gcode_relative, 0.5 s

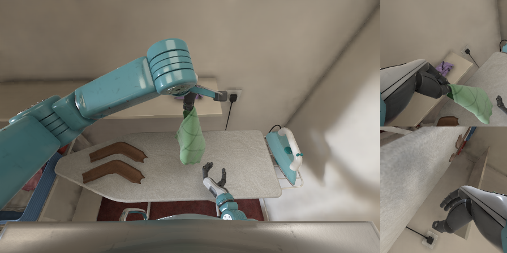R 366 -119 982, 90 -36 -27, 37 93 0, 41, tips 15 19 124, 21 75 126, 4 75 126. L 417 3 1338, 0 0 -100, -99 10 0, 0, tips 18 -41 124, 22 -50 125, 6 -41 122. Base. Head 0 54. Camera 84 0 1698, 58 0 -81, 0 -100 0

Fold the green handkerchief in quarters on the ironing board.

T1 G91 G1 X6.0 Y50.0 Z-5.5 A0.0 B0.0 C0.0 S41.7
T2 G91 G1 X0.0 Y0.0 Z0.0 A0.0 B0.0 C0.0 S0.3
